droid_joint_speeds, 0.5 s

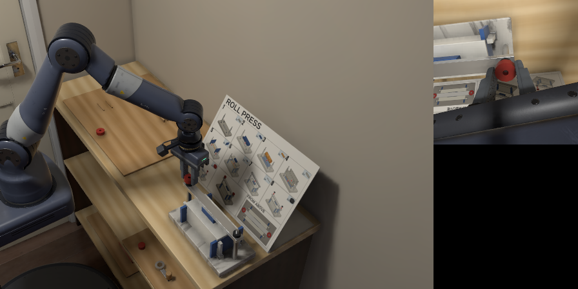R joints 38 38 80 0 61 133, 440 -299 152, 0 0 -100, -15 99 0, 30. Torso joints 563. Base. Camera -165 -1126 1122, 50 59 -63, 78 -62 4

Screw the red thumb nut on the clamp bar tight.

[0.00, 0.00, 0.00, -0.01, 0.00, 1.01, 1.00, 0.000, 0.000, 0.000, 0.000]
